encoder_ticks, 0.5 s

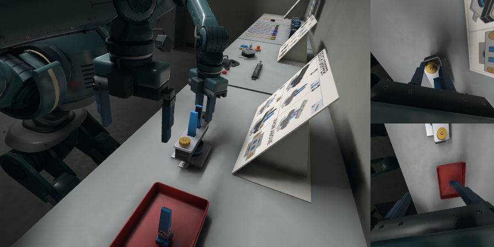R joints 149 62 -122 118 -58 99 148, 342 -279 194, 0 -1 -100, 99 -12 1, 110. L joints 127 4 -122 87 -48 69 111, 442 -21 96, 1 -1 -100, 72 -69 1, 35. Torso joints 261. Base. Camera 485 -604 428, -13 83 -54, 98 20 7
3746,2756,663,3390,1388,3169,3727,110,3496,2090,665,3033,1499,2835,3307,35,261,0,0,2048

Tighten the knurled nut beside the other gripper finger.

3746,2756,663,3390,1387,3169,3726,110,3551,2050,588,3033,1592,2786,3736,0,261,0,0,2048
